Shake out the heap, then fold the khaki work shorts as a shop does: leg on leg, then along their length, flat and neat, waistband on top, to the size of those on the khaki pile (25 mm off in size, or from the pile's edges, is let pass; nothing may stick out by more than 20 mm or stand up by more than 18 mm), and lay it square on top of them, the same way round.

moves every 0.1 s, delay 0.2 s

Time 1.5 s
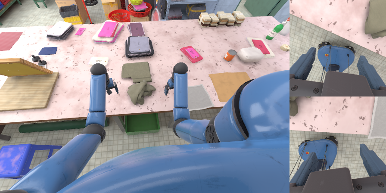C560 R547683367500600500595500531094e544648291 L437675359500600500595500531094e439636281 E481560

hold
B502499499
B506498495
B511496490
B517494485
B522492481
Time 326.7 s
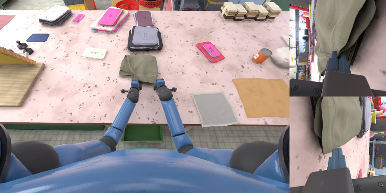C560 R519675386488549586494413549000e546652259 L482685395509537592502593463006e449650267 E500560

R500495524
R499496525
R498497524
R499498520
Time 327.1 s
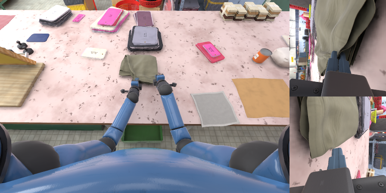C560 R519673396488549586494413549000e544649269 L482685395509537592502593463006e449650267 E500560

R500499514
R500499507
hold
hold
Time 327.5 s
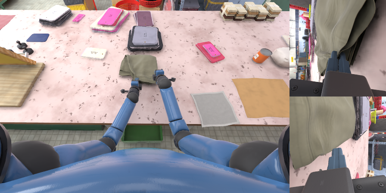C560 R519672403488550586494413549000e543647275 L482685395509537592502593463006e449650267 E500560

hold
L499499501
Re500505501 Le500505499
Re500508501 L500499500e499509499
R500499500e500510502 Le499511498
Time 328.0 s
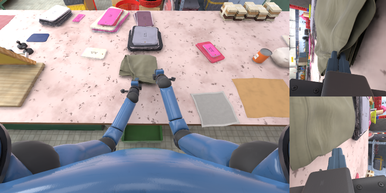C560 R519671404488549586494413549000e543647275 L482684396509537592502593463006e449650267 E500560

Re500512502 L500498500e500513499
Re499514502 Le499516499
R500499500e499516503 Le500517499
Re499517504 Le500518499
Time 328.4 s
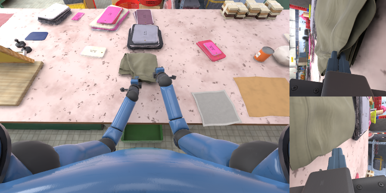C560 R519666404488549586494413549000e543647276 L482678395509537592502593463006e449650267 E500560

Re499518504 Le500519500
Re499518504 Le500520500
Re499518505 Le500520501
Re499518506 Le501520501
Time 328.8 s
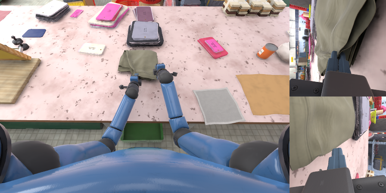C560 R519657404488549586494413549000e542647277 L482670395509537592502593463006e449650266 E500560

Re499518506 Le501520502
Re498518507 Le501520502
Re498518507 Le501520503
Re498516507 Le501518503
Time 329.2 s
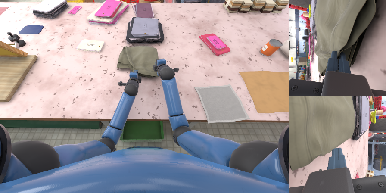C560 R519648404488550586494413549000e542646279 L482661395509537592502593463006e449650267 E500560

R500500500e499513506 Le501515503
Re499511505 L500500500e501512503
Re499509504 Le501510502
Re499507504 Le501508502
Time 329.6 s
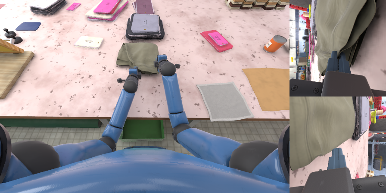C560 R519641404488549586494413549000e541645282 L482653395509537592502593463006e450650268 E500560

R500500500 L500500500
hold
hold
hold
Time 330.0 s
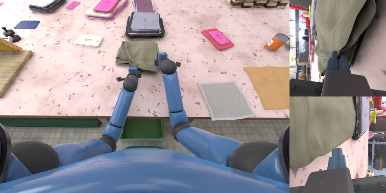C560 R519638404488549586494413549000e541644283 L482651395509537592502593463006e450650269 E500560

hold
R499500504499500500500
R499500510
R498499516
R497500521499500499500
